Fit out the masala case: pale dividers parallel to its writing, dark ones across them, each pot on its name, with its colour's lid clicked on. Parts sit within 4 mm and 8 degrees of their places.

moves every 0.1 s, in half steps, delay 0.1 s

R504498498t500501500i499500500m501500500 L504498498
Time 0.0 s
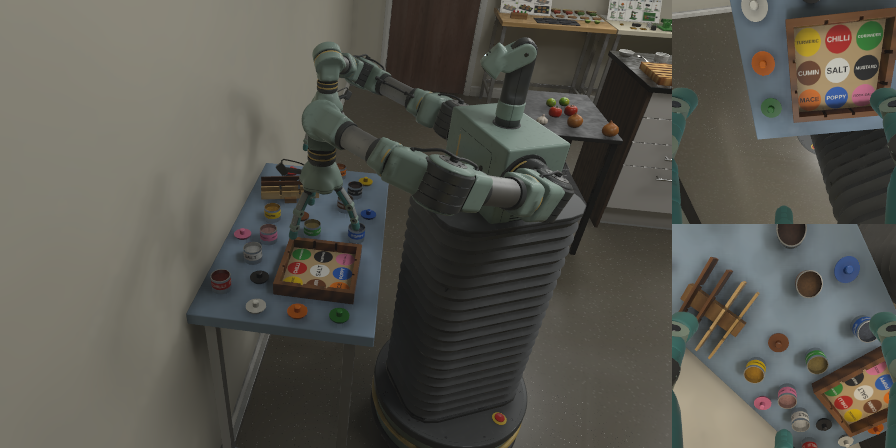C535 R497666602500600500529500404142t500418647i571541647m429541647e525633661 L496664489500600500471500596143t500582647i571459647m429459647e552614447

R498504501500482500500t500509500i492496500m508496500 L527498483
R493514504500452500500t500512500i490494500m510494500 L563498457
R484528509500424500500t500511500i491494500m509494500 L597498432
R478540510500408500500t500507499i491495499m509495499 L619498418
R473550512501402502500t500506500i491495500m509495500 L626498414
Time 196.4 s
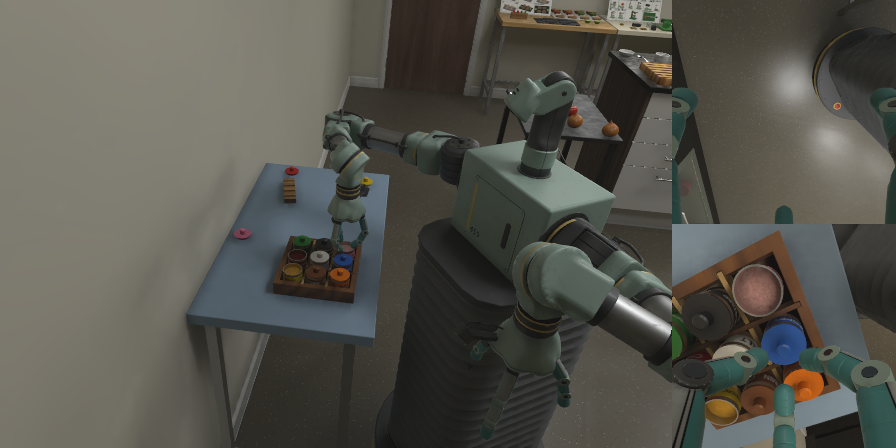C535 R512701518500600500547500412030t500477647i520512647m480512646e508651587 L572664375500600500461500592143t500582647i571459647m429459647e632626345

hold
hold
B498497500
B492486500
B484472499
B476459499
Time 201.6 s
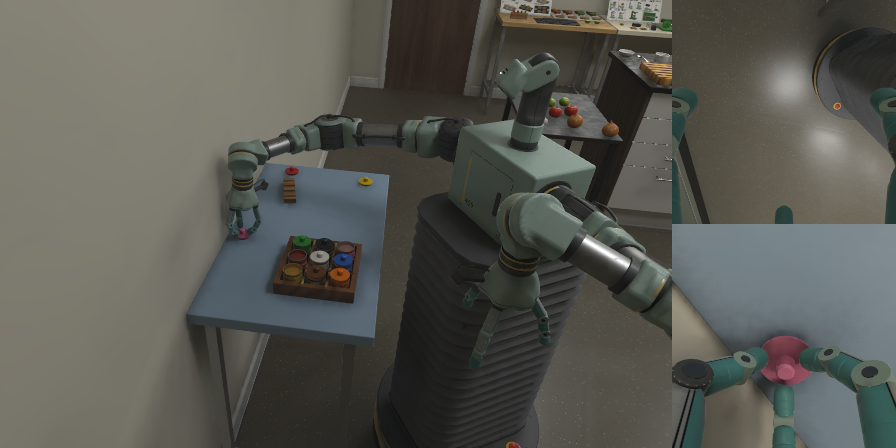C535 R437723561493600501538503408030t500477647i520512647m480512646e502658597 L575664406500600500462500592143t500582647i571459647m429459647e635626377

hold
Ri501500500
hold
Rt500506500i496497500m507496500
R503498501i496498500m508495500
Rt500506500i496498500m504498500
Rt500505500i496498500m504498500
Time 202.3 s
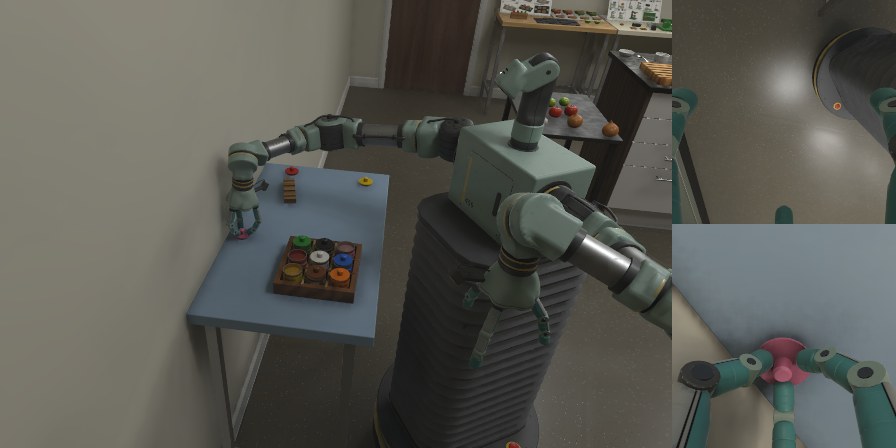C535 R437723561493600501538503408020t500482647i517510647m485508647e502659597 L575664406500600500462500592143t500582647i571459647m429459647e635626377

Ri496498500
Rt500501499i499500499m501499499
Rt500507496i492495495m509495495
Rt500509495i491494494m511493493
R504482500t500507497i494496497m507495496
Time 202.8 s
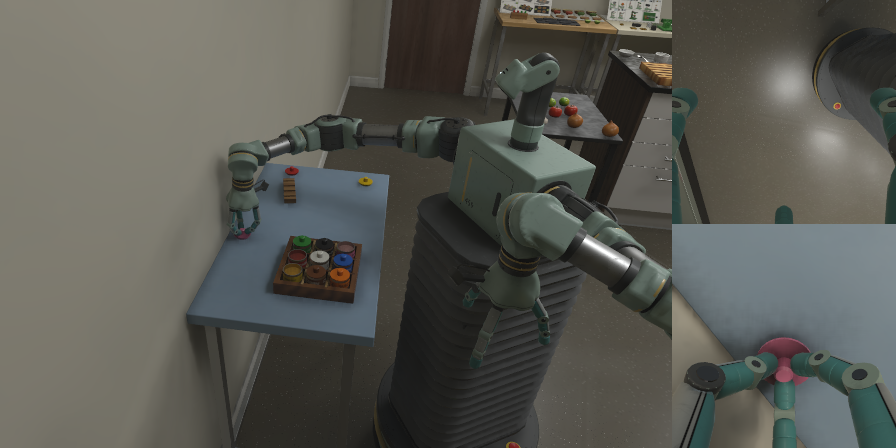C535 R437723561493600501538503408012t500486646i512507645m488508646e502659597 L575664406500600500462500592143t500582647i571459647m429459647e635626377

R508456498500498500500t500509496i491495496m510493494
R527432492500496500500t500511495i488494494m512491493
R559418479499492498500t500512494i487493493m513490492
R595424469501490497500i488493493
R621436460500488496500m514490491
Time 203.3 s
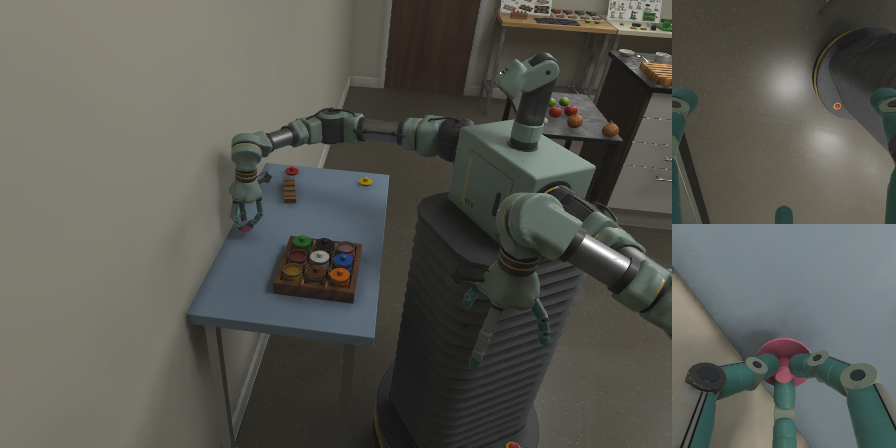C535 R441714559493600500540503409011t500487646i511507645m489507645e502655600 L575664406500600500462500592143t500582647i571459647m429459647e635626377

R636450454500488496500t500513493i486492491m515489490
R644460452500488496500t500514492i484491490m517488489
R646464451500488496500t500515492m517488488
R646466451500488496500
R647466448499488494500i484491490
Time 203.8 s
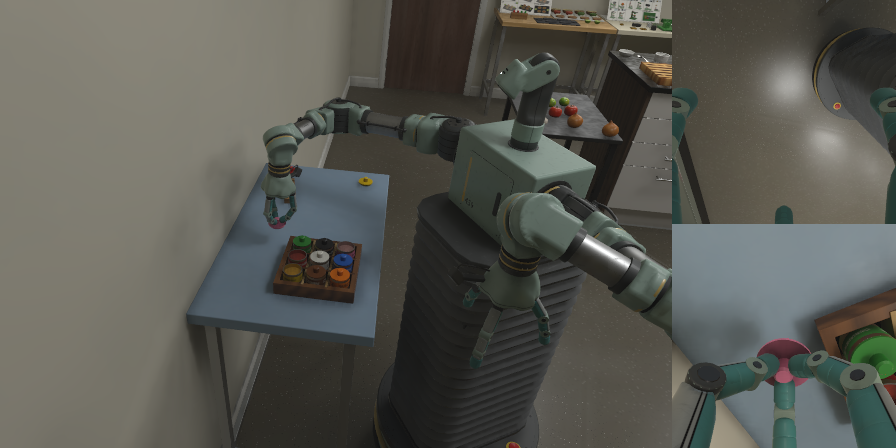C535 R467705550494600500548503412010t500487646i511506644m489507645e507651610 L575664406500600500462500592143t500582647i571459647m429459647e635626377

R647466448499488494500
R648468450499488494500
R648468450502488495500
R643480453502488495500
R635494452502488495500
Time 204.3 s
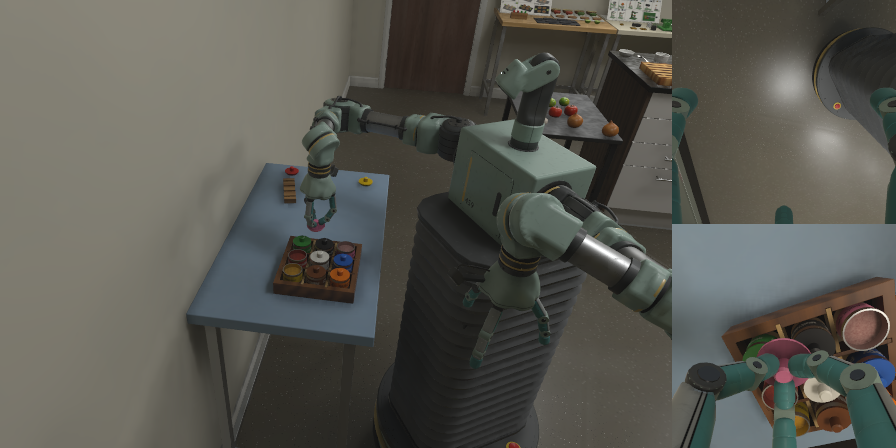C535 R495699540497600500555501416010t500487646i511506644m489507645e507650610 L575664406500600500462500592143t500582647i571459647m429459647e635626376

R613516462499488494500
R581532472500490496500e485528465
R547536486e493524483
R522526495499496498500t500510495i490495494m511490493
R509512500499498498500
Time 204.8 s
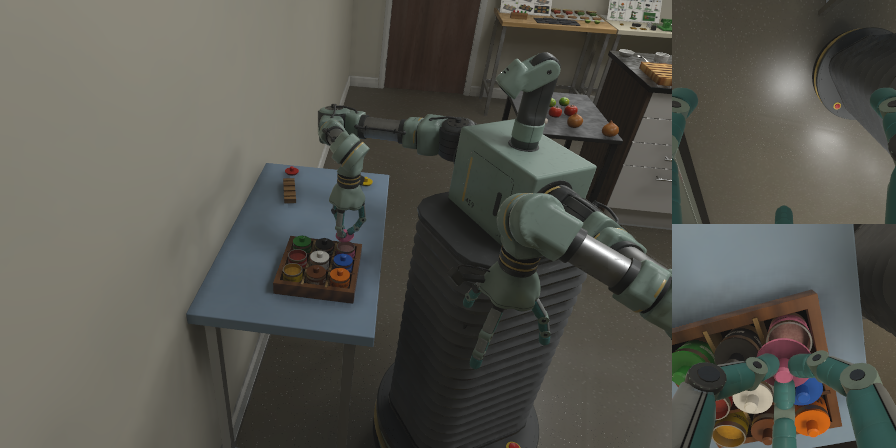C535 R513703533499600500560501420010t500487646i511506644m489507645e503653602 L575664406500600500462500592143t500582647i571459647m429459647e635625376

hold
hold
hold
R504516503498500508500
R506532503498500517500
R509542504498500517500
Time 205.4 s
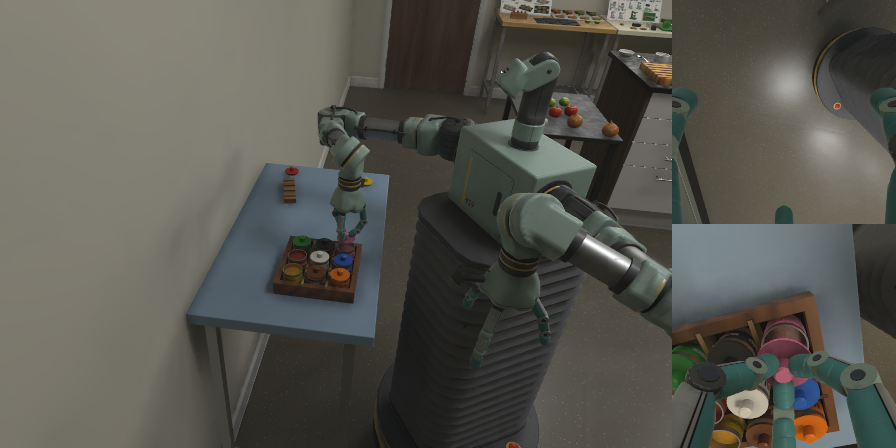C535 R513704533499600500561500420010t500487646i511506644m488507646e503654602 L575664406500600500462500592143t500582647i571459647m429459647e635625376

R506536503
R505532502
R503528501
R501526502
R501522502t500511495i489494494m512490492
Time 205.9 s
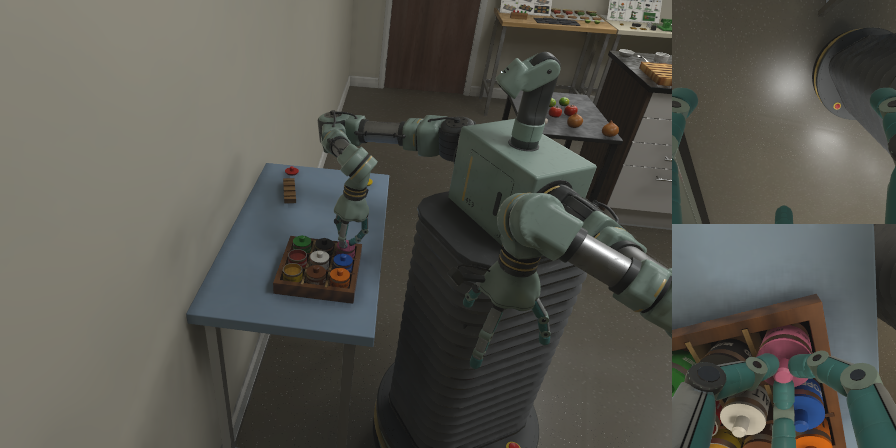C535 R514712533492600499560504420010t500487646i511506644m488506645e504658602 L575664406500600500462500592143t500582647i571459647m429459647e635625376

R501510502t500514493i485492491m517490489
R501500502t500517491i482490488m521488486
R501498502t500519490i480488486m523487484
hold
R501498502
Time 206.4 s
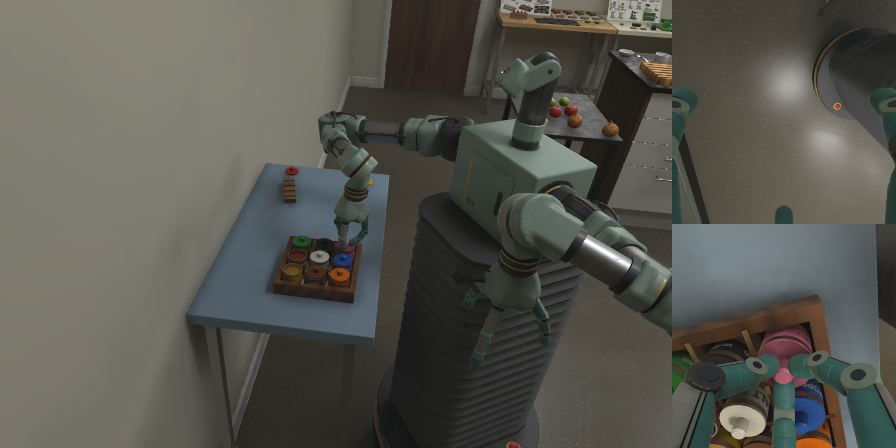C535 R514712533492600499560504420010t500487645i511506644m489507645e504658602 L575664406500600500462500592143t500582647i571459647m429459647e635625376

Rt500518490
hold
Rt500515492i483491490m519488488
Rt500509496i490495495m512492494
R503498501t500503498i496498498m504497498
R503496501t500499500i501500500m500500499
Rt500498500i501501500m499501500
R501492502t500498500i502501500m498502500
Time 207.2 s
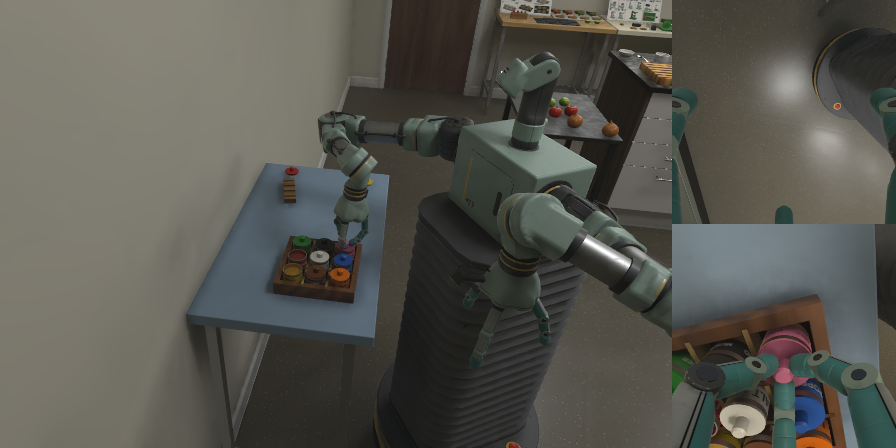C535 R514712533492600499560504420013t500485646i512507644m487508646e504658602 L575664406500600500462500592143t500582647i571459647m429459647e635625376

R499476510t500497500i503502500m497502500
R496458522t500493500i507504501m494503500
R490458558
R482470594499500498500i504502502m496502501
R482490626i502501501
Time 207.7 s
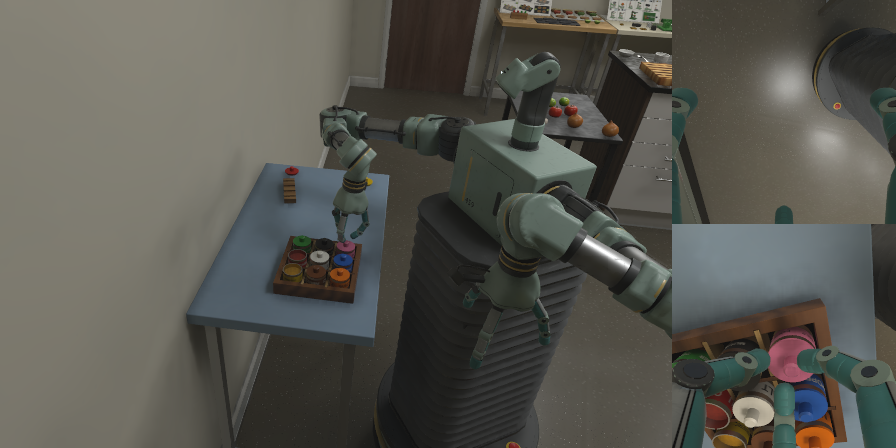C535 R513707538492600499560504420027t500478646i519511645m482511646e505655605 L575664406500600500462500592143t500582647i571459647m429459647e635625376

R481502642t500499501i501501501m498501501
R487510648501500497500
R492512650m499500500
R497512650501500497500
R503512648501500497500
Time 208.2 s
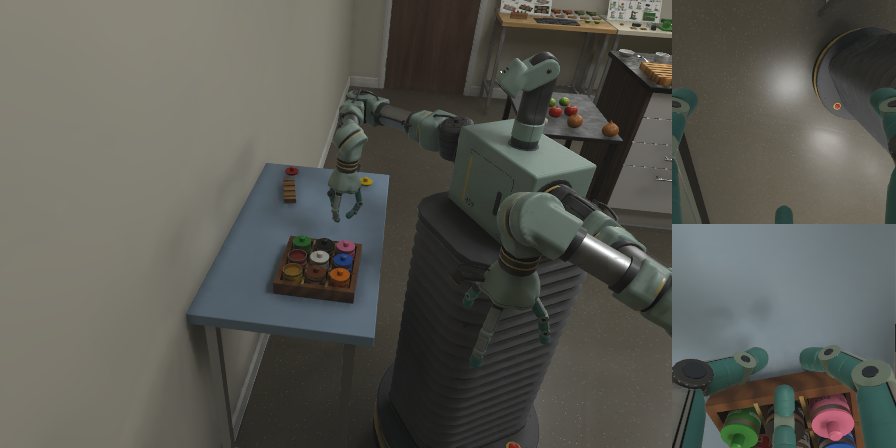C535 R510708565494600499561502420031t500477647i520512647m480512647e524651632 L575664406500600500462500592143t500582647i571459647m429459647e635625376

R509512647501500497500
R514514647501500497500
R521514648e639464564
R527514647501500497500e637468551
R535512645
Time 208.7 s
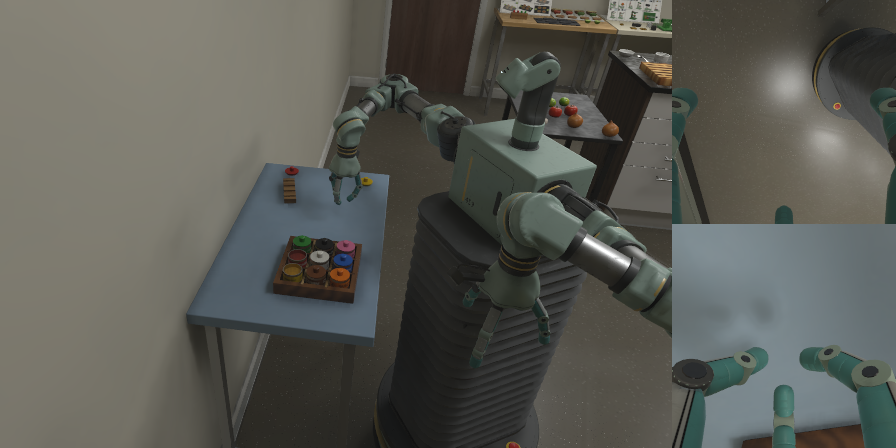C535 R511711593496600499561501421031t500477647i520512647m480512647e551644650 L575664406500600500462500592143t500582647i571459647m429459647e635625376

R540512642501500497500
R546512641
R552514638503500496500
R558514637
R561512633e600476500
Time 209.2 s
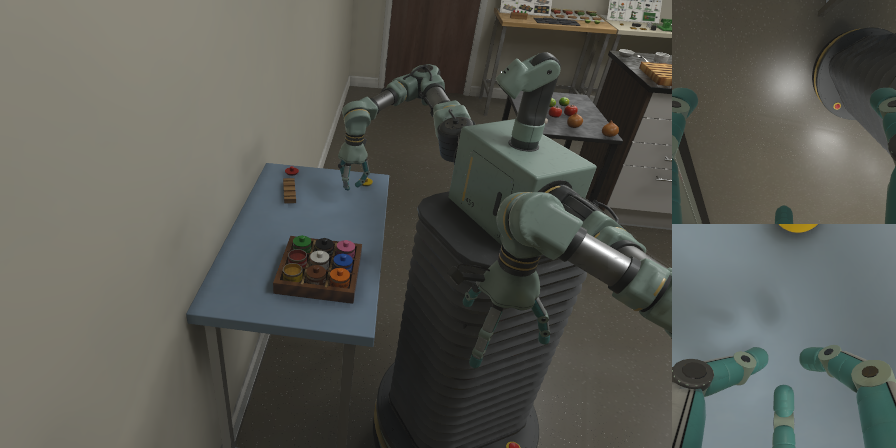C535 R519714621498600499561500421031t500477647i520512647m480512647e577638656 L575664406500600500462500592143t500582647i571459647m429459647e635626376

R564510627501500497500e594480497
R563510616501500497500
R556508595
R544506574
R529502546
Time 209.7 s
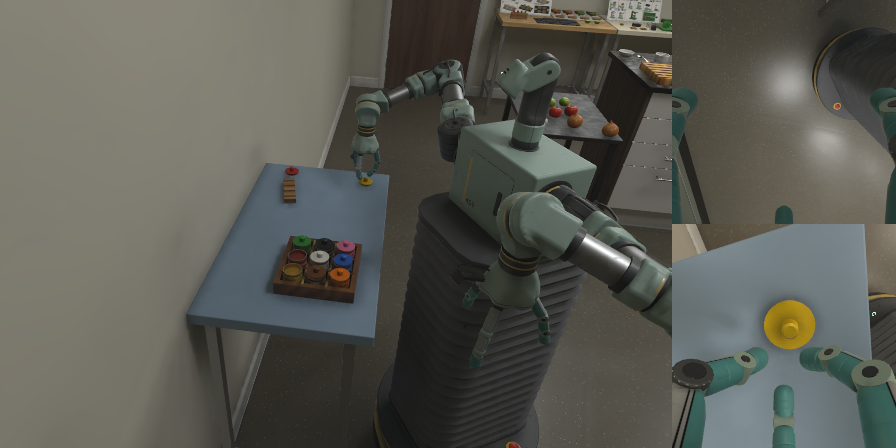C535 R531716643500600499561500421031t500477647i520512647m480512647e595633656 L575664406500600500462500592143t500582647i571459647m429459647e635626376

R517500523502500499500
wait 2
R502498499
hold
R502500499
R502512499
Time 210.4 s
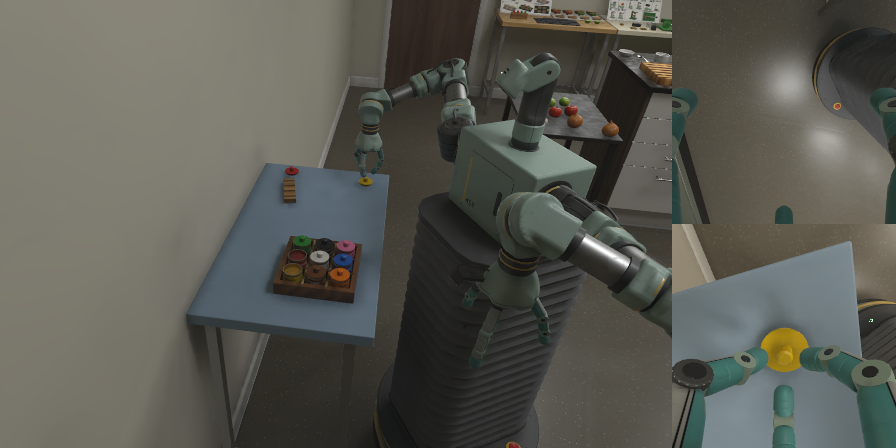C535 R534717648500600500561500421031t500477647i520512647m480512647e598632655 L575664406500600500462500592143t500582647i571459647m429459647e634626376

R502526499
R502536499
R502536499
R502524499
R502512499
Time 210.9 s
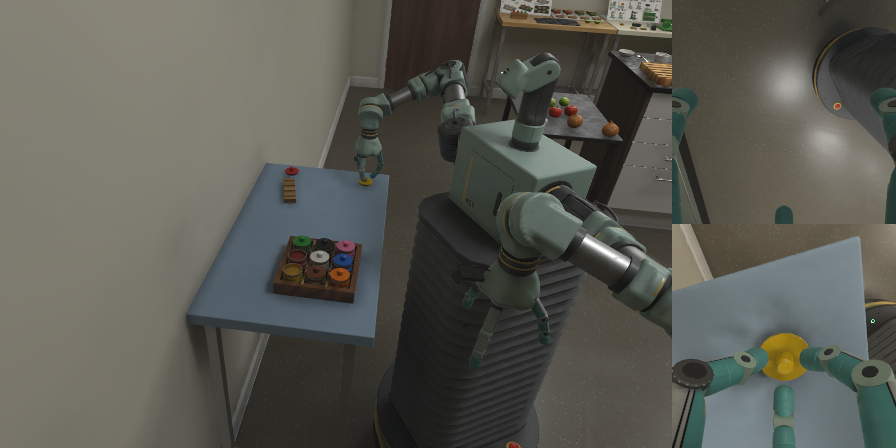C535 R534721647500600500561500421031t500477647i520512647m480512647e597634656 L575664406500600500462500592143t500582647i571459647m429459647e634626376

hold
hold
hold
Rt500505500i496498500m504498500
Rt500506500
Rt500506500i496497500m504498500
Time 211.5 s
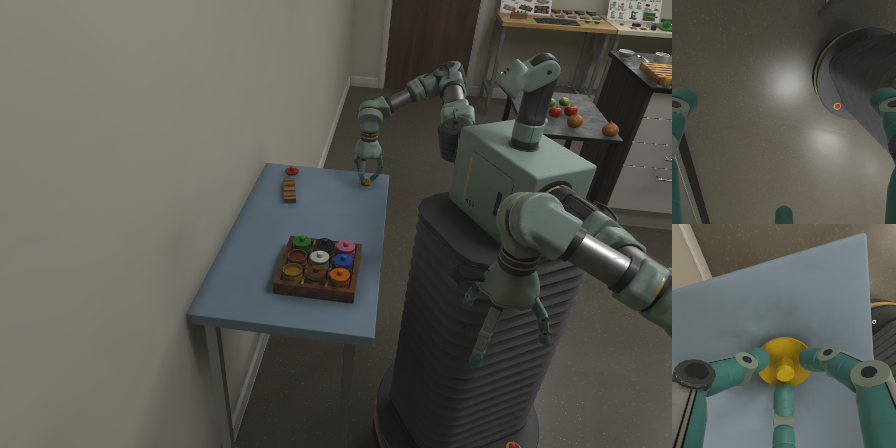C535 R534723647500600500561500421027t500479647i519511647m481511647e596634656 L575664406500600500462500592143t500582647i571459647m429459647e635626377

Rt500506500i496497500m504497500
Ri496497500m504497500
Rt500501500i498499500m502499500
R502494499t500505497i493497497m506497497
R500476491t500509496i490494495m510495495
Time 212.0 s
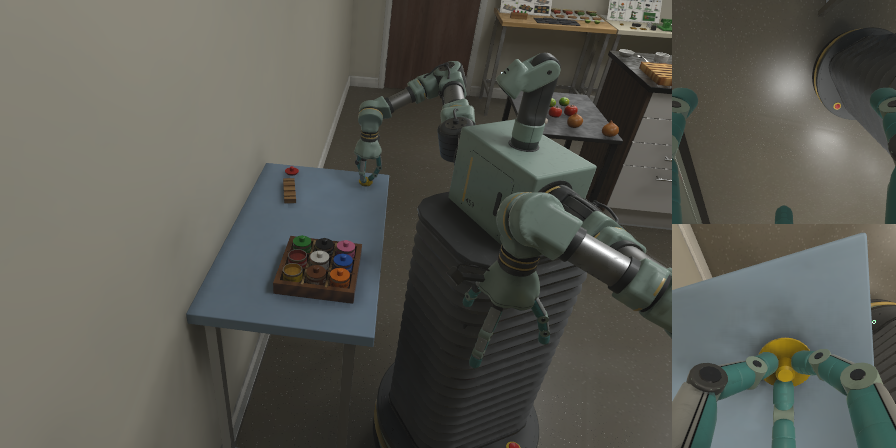C535 R533723647500600500561500421015t500486647i514508647m486508647e596634656 L575664406500600500462500592143t500582647i571459647m429459647e635626376

R495454478500496500500t500507497i491495496m508495496e506490499
R482446446500492500500t500508497i490494495m510494495
R468450415500486500500
R457462387500484500500t500507497i491495495m510495495
R451470372500482500500t500506497i492495496m508496496
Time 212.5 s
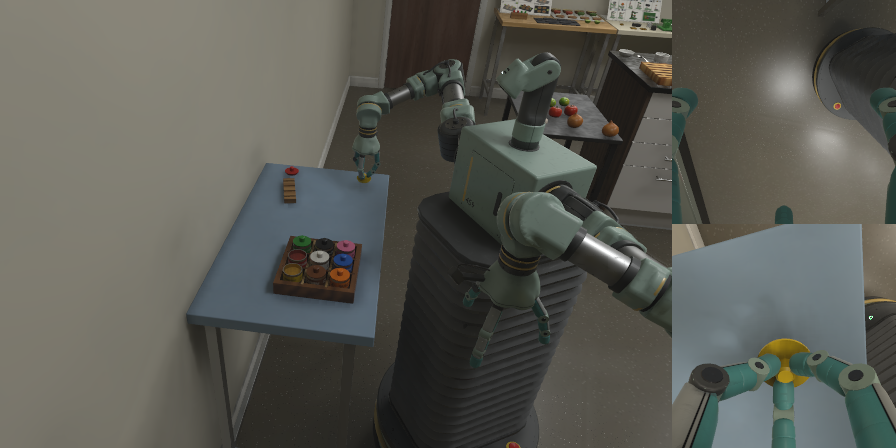C535 R530716639500600500564500423011t500488646i512507646m487507646e595633656 L575664406500600500462500592143t500582647i571459647m429459647e634626376

R449476364498482501500i493496496m507496496
R448478362498482501500t500505498m507496497
R448480362498482501500i494497497m506497497
R449480364500482500500
R449480364500480500500t500504498
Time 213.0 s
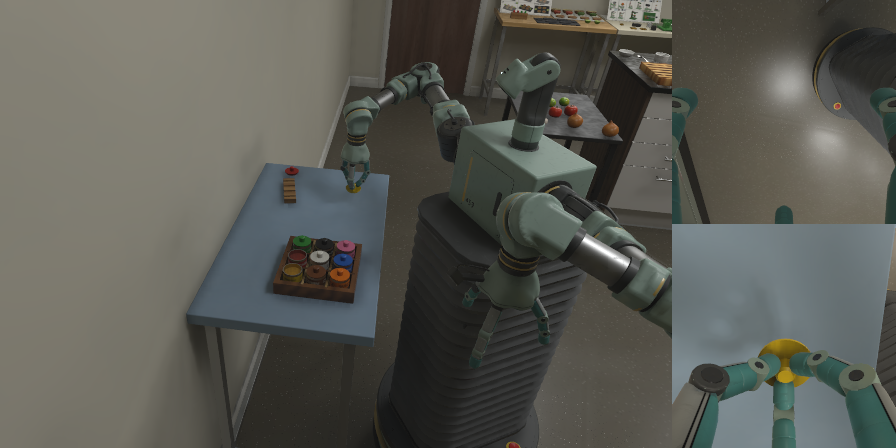C535 R520712613500600500573500432011t500488646i512507646m487507646e576636656 L575664406500600500462500592143t500582647i571459647m429459647e635626376

R448478362500480500500i495497497m505497497
R448478362498480501500
R450478361498482501500
R448478362498482501500t500505498i494496497m507496497
R448480362500482500500t500506497i493496496m508495496e352546407
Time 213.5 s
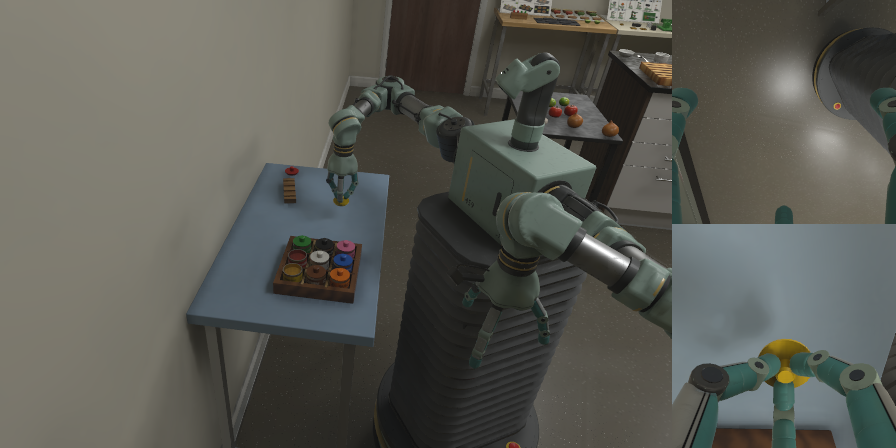C535 R509708586500600500581500442012t500488646i512507646m487507646e548645648 L575664406500600500462500592143t500582647i571459647m429459647e635626377

R448478362500482500500i492495496m509495496e358536393
R448478362500482500500i492496496e368524385
R448478362498480501500e379514377
R451480363498480501500
R449478364499480503500
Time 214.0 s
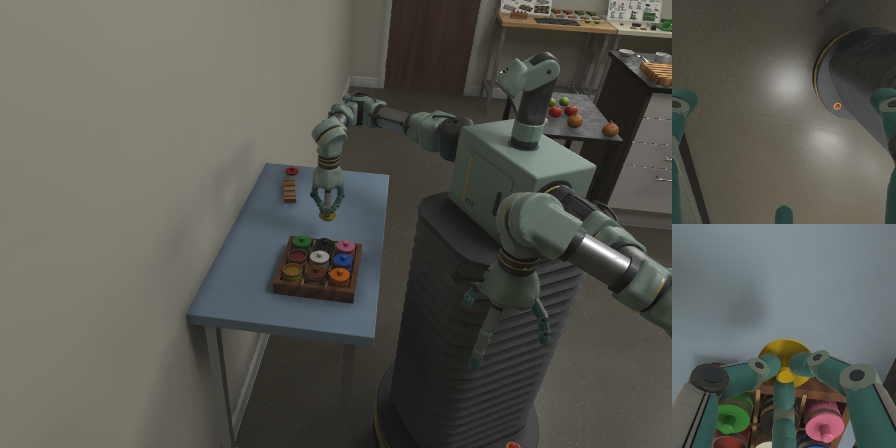C535 R499704560501600500588499452011t500488646i512507646m487507646e521652629 L575664406500600500462500592143t500582647i571459647m429459647e635625376

R449478364501482502500
R449478364501482502500
R448478362500482500500
R449480364498482501500i493496496m508496496
R449482364498480501500
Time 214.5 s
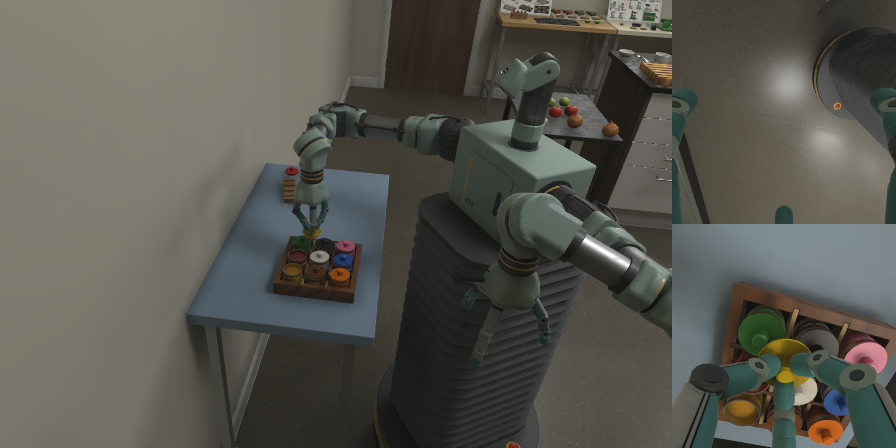C535 R488701533500600500593500464011t500488646i512507646m487507646e504652604 L575664406500600500462500592143t500582647i571459647m429459647e635625376

R453490371498480501500
R456502381499482503500
R467518409499484503500
R477530440499488503500
R488526470498492501500
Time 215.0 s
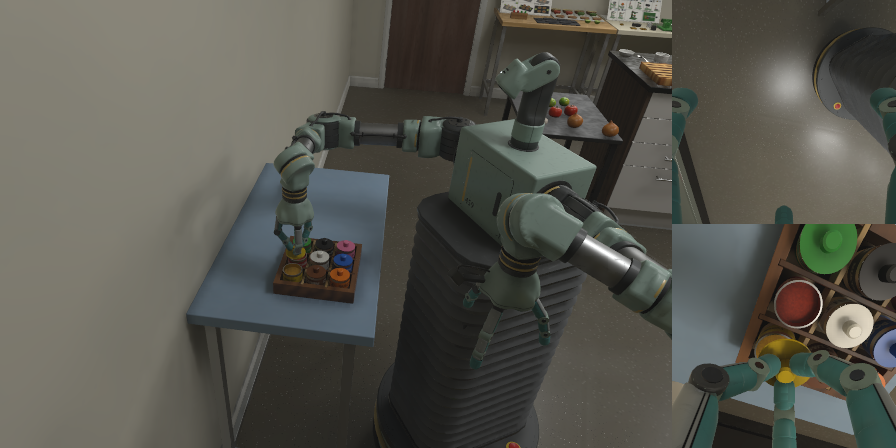C535 R479701509500600500597500475011t500488646i512507646m487508646e496650579 L575664406500600500462500592143t500582647i571459647m429459647e635625376

hold
hold
hold
hold
Rm508495496
hold
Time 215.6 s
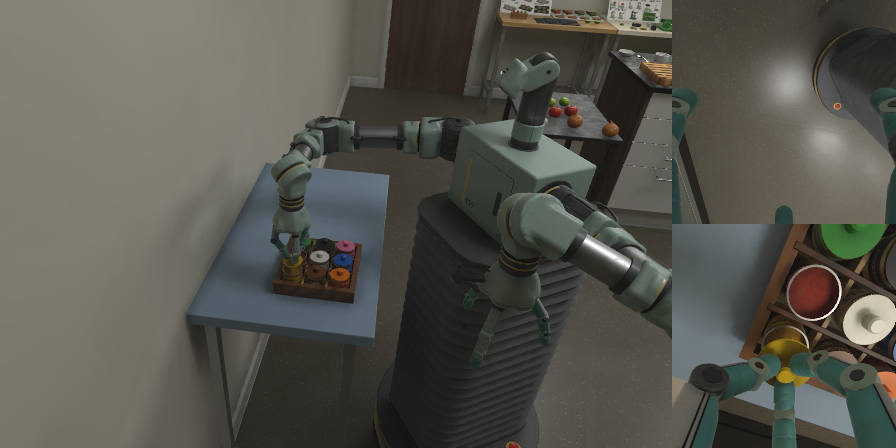C535 R478704507500600499598500478011t500488646i512507646m487508646e496652575 L575664406500600500462500592143t500582647i571459647m429459647e635626376

R502498504
R501498506
hold
hold
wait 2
R503514501
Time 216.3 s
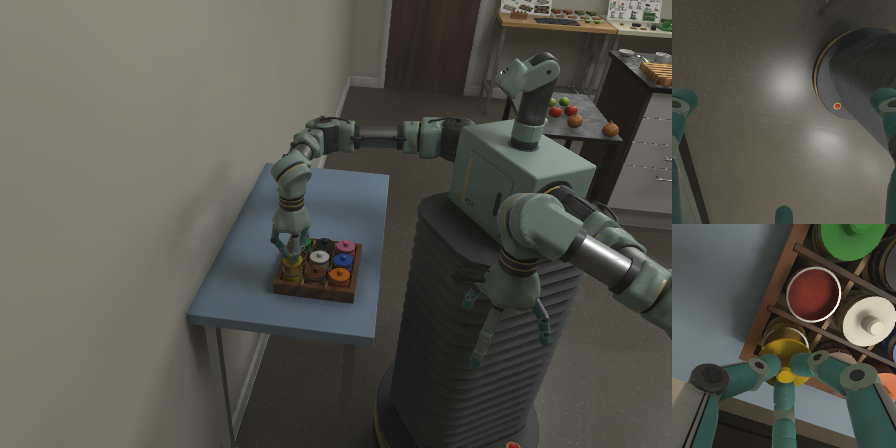C535 R478704507500600499598500478011t500488646i512507646m487508646e496652576 L575664406500600500462500592143t500582647i571459647m429459647e635626376

R503530501
R503540501
R501538502
R501532502
R501530502
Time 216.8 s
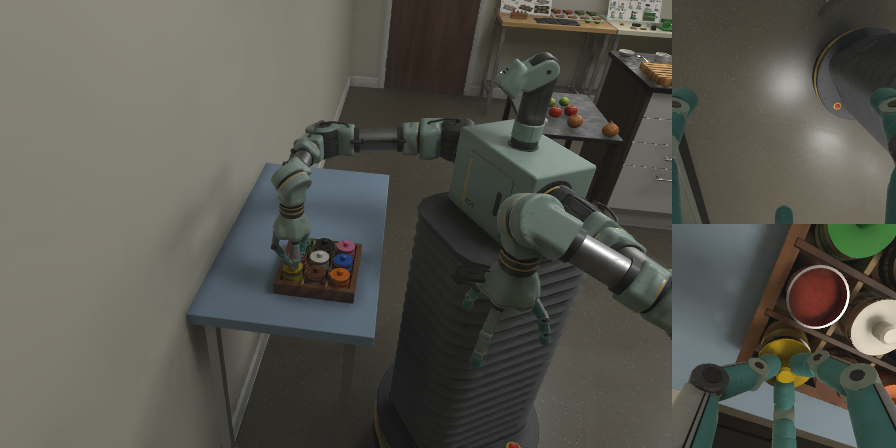C535 R478710507500600500598500478011t500488646i512507646m487508646e496655575 L575664406500600500462500592143t500582647i571459647m429459647e635626376

R501524502
R502522504t500506497m508494495
R502510504t500508496i490495496m510493494
R501498502t500509496i488494495m512492494
R501494502t500511495i486493493m514491492
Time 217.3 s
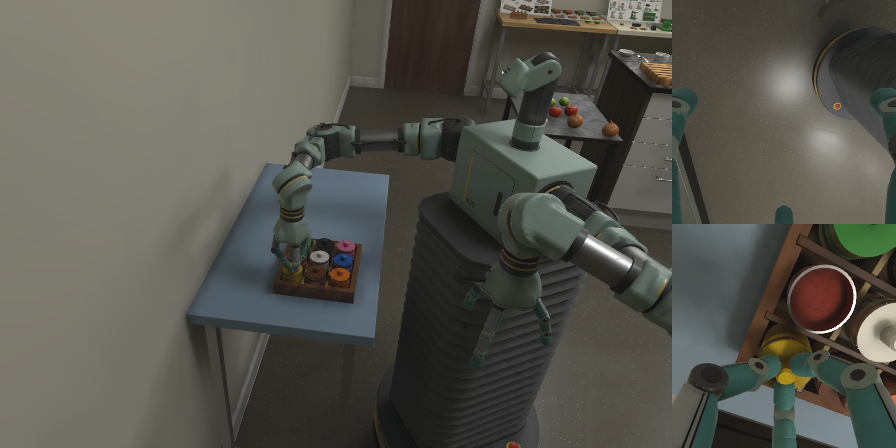C535 R478712507499600499598501478011t500488645i512507645m488507645e496657576 L575664406500600500462500592143t500582647i571459647m429459647e635625376

Rt500512494i485493492m515490491
Rt500511495i486493493m514491492
Rt500510495i488494494m513492493
Rt500509495i489494494m512492493
Rt500508496i490495495m511493494
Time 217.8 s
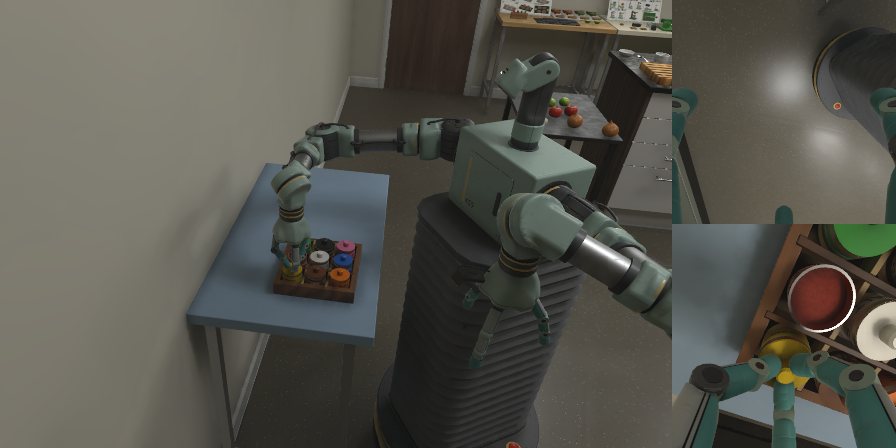C535 R478711507500600499598500478010t500489646i512507646m487507646e496656575 L575664406500600500462500592143t500582647i571459647m429459647e635626376

Rt500506497i493496497m508495496
Rt500502499i498499499m503498499
R502496504t500499500i501500500m499500500
R502494504t500498500i502501500m498501500
R502490504t500497500i502502500m497502500
R501470506t500496500i503502500m497502500
R501452518t500492500i506503500m494503500
R497448554t500493500m496502500
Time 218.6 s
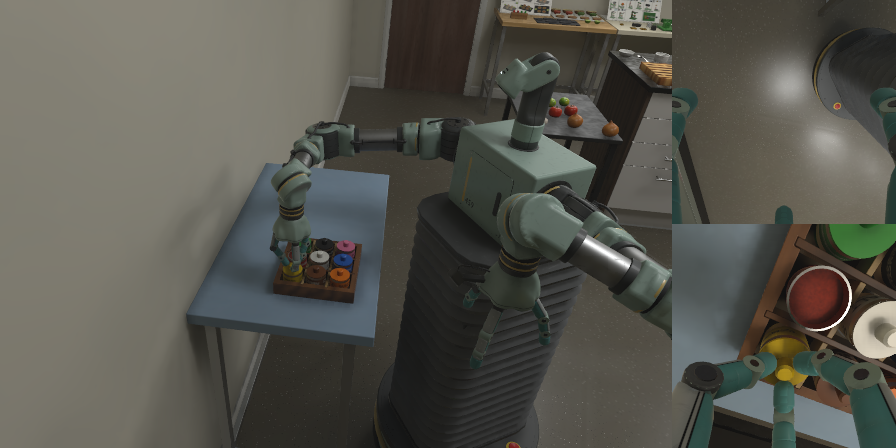C535 R478709507500600500597500478020t500483646i515509646m483509646e496655576 L575664406500600500462500592143t500582647i571459647m429459647e635626376

R495458591t500495500
R491476627m499501500
R491492643
R489504652
R489510652
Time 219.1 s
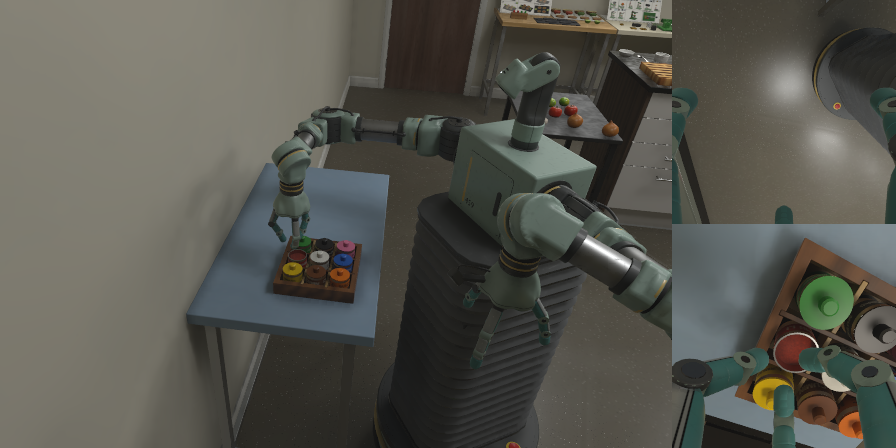C535 R476703526499600499598500478030t500477646i520511646m480512646e499651591 L575664406500600500462500592143t500582647i571459647m429459647e635626376

R491512652i501500500
R491512652
R491512652
R489512652
R490512651
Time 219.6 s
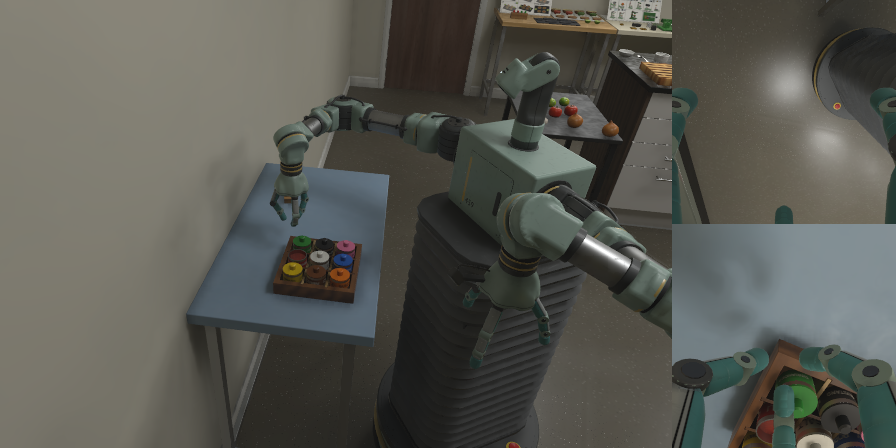C535 R474706555500600499598500478030t500477646i520511646m480512646e509650614 L575664406500600500462500592143t500582647i571459647m429459647e635626376

R490512651
R490512651
R490510651
R490510651
R490510651
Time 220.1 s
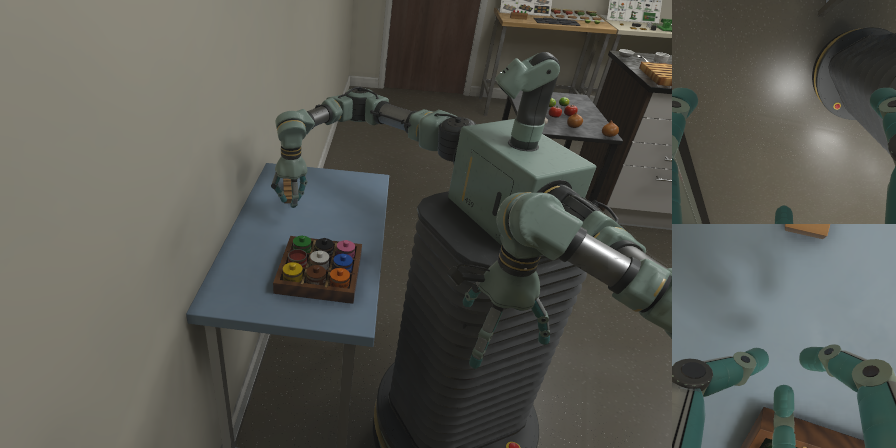C535 R472709584500600499598500478031t500477646i520511646m480512646e523649631 L575664406500600500462500592143t500582647i571459647m429459647e635626376

R490512653
R491512652
R490512651503500501500
R490510651
R490510651
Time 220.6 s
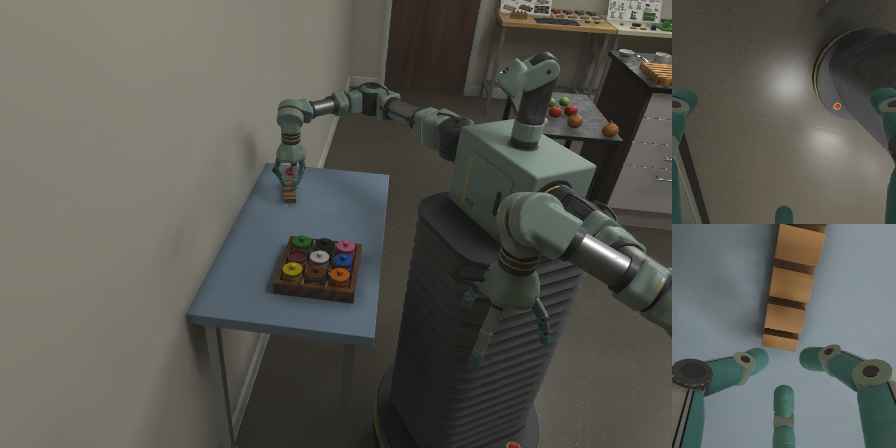C535 R470712614500600499598500478031t500477646i520511646m480512646e534648641 L575664406500600500462500592143t500582647i571459647m429459647e635625376

R490510651
R490510651
R491510648
R491510643
R493508634
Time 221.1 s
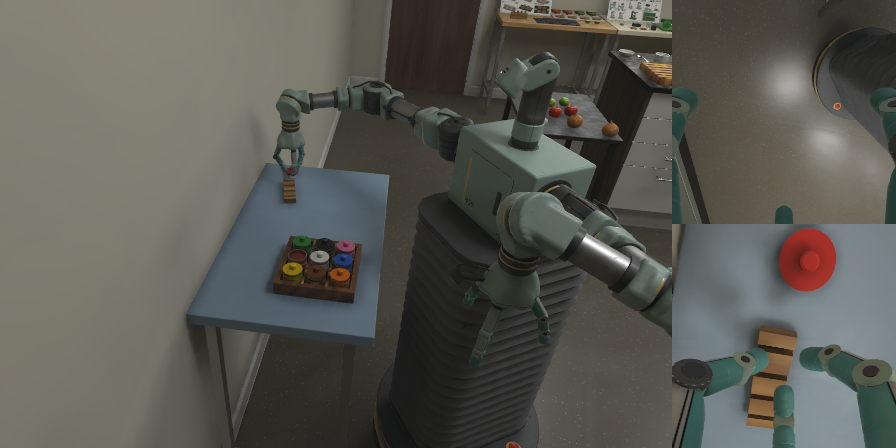C535 R467714643500600500598500478031t500477646i520511646m480512646e538648643 L575664406500600500462500592143t500582647i571459647m429459647e635625376

R494506610
R495504584
R500502550
hold
R502496508
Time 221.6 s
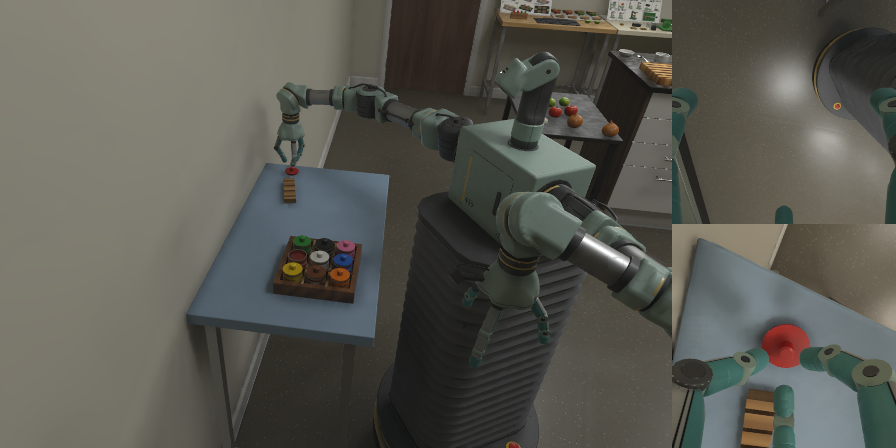C535 R466716662500600500598500478031t500477646i520511646m480512646e533650639 L575664407500600500462500592143t500582647i571459647m429459647e635625376

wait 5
R504496498
R503496496
hold
R503496496
hold
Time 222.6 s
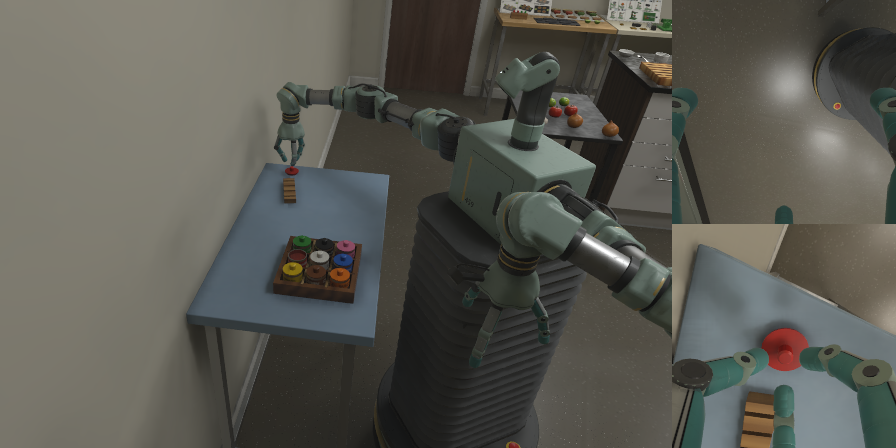C535 R466716662500600500598500478031t500477646i520511646m480512646e532650639 L575664407500600500462500592143t500582647i571459647m429459647e635625376

hold
hold
R506514499
R508530498
R508540498
R505538497
